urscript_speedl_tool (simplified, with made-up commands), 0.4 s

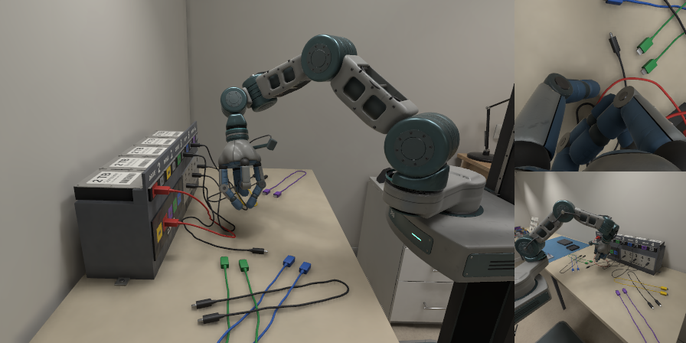R -23 343 748, 14 90 -42, -95 0 -30, 9, tips 0 -14 157, -23 0 95, 0 14 158, 16 0 125. Base. Camera 434, 1 33 95, 100 -3 0

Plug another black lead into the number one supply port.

speedl(in_tool([0.025, 0.036, 0.033, 0.31, -0.03, -0.66]), a=5)
rq_move(241)
set_thumb([0.000, 0.000, 0.000])
set_index([0.000, 0.000, 0.000])
set_middle([0.000, 0.000, 0.000])
set_ring([0.000, 0.000, 0.000])
set_base([0.000, 0.000, 0.000])
